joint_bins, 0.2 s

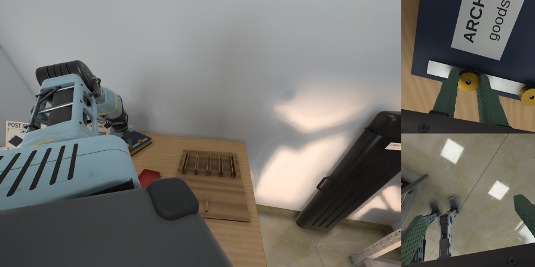R joints 0 131 32 99 125 -83 28, 471 -372 308, 0 0 -100, 0 -100 0, 110. L joints 18 116 -71 70 -14 46 -135, 155 799 57, 0 1 -100, 89 46 0, 23. Torso joints 410. Base. Head 56 33. Camera 162 74 536, 47 70 -54, 83 -56 0

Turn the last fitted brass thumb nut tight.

128 128 128 128 128 128 128 255 146 125 123 127 109 131 62 0 128 128 128 128 128 128
